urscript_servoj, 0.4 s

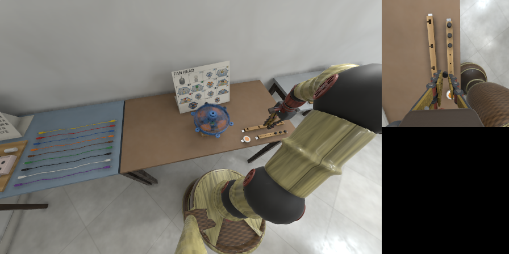R joints 46 1 31 99 0 48 41, 380 -363 122, 1 -1 -100, -100 -5 -1, 15. Torso joints 116. Base. Camera 42 177 793, 51 -8 -86, -15 -99 0
servoj([0.8057, 0.0121, 0.5463, 1.7218, -0.0001, 0.8445, 0.7122])
rq_move(227)
set_torso([0.116])
set_base([0.000, 0.000, 0.0000])

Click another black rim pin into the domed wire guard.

servoj([0.5855, -0.1151, 0.5000, 1.7942, 0.0087, 0.9564, 0.9476])
rq_move(255)
set_base([0.000, 0.000, -0.0001])
